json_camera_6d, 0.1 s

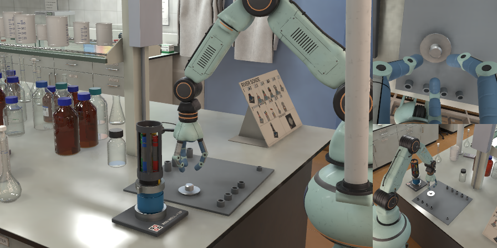R 6 132 1533, 0 96 27, 66 -20 73, 39, tips 0 -28 147, 24 14 146, -24 14 147. Base. Camera 1446, 1 -96 -27
{"arm": {"position": [0.006, 0.132, 1.533], "rotation": [-0.753, -0.173, 0.634, 0.658, -0.203, 0.726], "gripper": 0.039, "thumb": [0.000, -0.028, 0.147], "index": [0.024, 0.014, 0.146], "middle": [-0.024, 0.014, 0.147]}, "base": [0.000, 0.000, 0.000]}

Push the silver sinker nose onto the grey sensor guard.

{"arm": {"position": [0.006, 0.163, 1.542], "rotation": [-0.753, -0.178, 0.633, 0.658, -0.201, 0.726], "gripper": 0.040, "thumb": [0.000, -0.028, 0.147], "index": [0.024, 0.014, 0.146], "middle": [-0.024, 0.014, 0.146]}, "base": [0.000, 0.000, 0.000]}
